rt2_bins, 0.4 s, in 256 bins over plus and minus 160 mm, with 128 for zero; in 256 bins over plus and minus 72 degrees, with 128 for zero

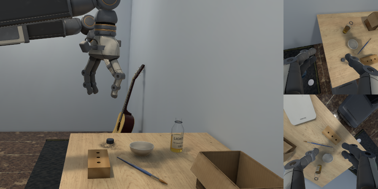R 604 -88 234, -1 0 -100, -73 69 0, 59, tips 0 -40 146, 12 36 147, -12 36 147. L 684 249 237, 52 -24 -82, -28 -95 11, 75, tips 0 47 146, 12 -46 147, -12 -46 147. Camera 562 -820 350, 20 97 -17, 98 -19 6

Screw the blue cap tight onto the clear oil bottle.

0 142 186 99 128 128 156 153 128 132 128 128 129 128 128 129 128 132 137 109 122 108 121 94 128 128 127 128 128 129 128 128 129
